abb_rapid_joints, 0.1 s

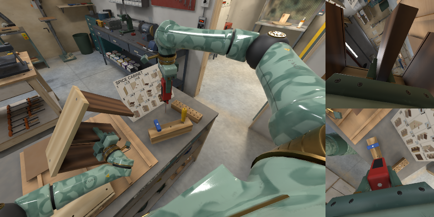R joints 99 49 -95 91 129 -111 2, 493 -292 1222, 2 -2 -100, 97 -25 3, 42. L joints 53 8 -103 80 7 -125 22, 522 61 1084, 96 29 6, -16 67 -73, 16. Torso joints 514. Base. Head -30 45. Camera 94 -41 1555, 61 -35 -71, -50 -87 0
T_ROB_R: MoveAbsJ [99.0,49.1,-94.6,91.5,129.1,-110.8,2.5], vmax, fine, tool0;
T_ROB_R: g_MoveTo 41.7;
T_ROB_L: MoveAbsJ [52.6,8.4,-102.7,79.9,7.3,-125.4,22.1], vmax, fine, tool0;
T_ROB_L: g_MoveTo 15.7;
Set_torso [514.4];
Set_base [0.0,0.0,0.0];
Set_head [-30.1,45.0];

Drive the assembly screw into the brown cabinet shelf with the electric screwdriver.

T_ROB_R: MoveAbsJ [92.8,52.4,-94.5,94.7,122.3,-105.3,-1.0], vmax, fine, tool0;
T_ROB_R: g_MoveTo 1.3;
T_ROB_L: MoveAbsJ [51.2,9.2,-98.8,82.2,5.0,-125.0,30.9], vmax, fine, tool0;
T_ROB_L: g_MoveTo 0.3;
Set_base [0.0,-0.1,0.0];
Set_head [-29.9,45.0];
